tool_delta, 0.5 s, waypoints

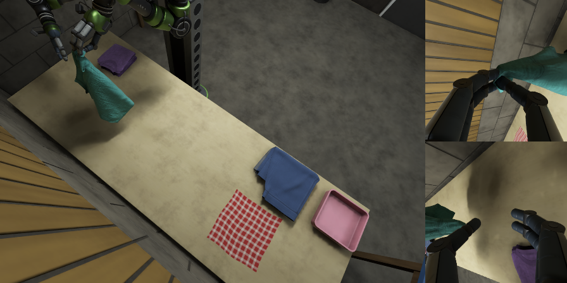R -673 875 757, 12 81 -57, -60 52 61, 50, tips 0 -34 145, 12 32 147, -12 33 146. L -404 580 534, -54 35 -77, 11 93 34, 0, tips 0 10 144, 12 -2 146, -12 -2 147. Base. Camera 1113, 8 93 35, 100 -8 0

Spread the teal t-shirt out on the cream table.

R482507508506500502501t500499500i500500500m500500500 L520445472517500502500t500478488i500518490m500518489 B500500500
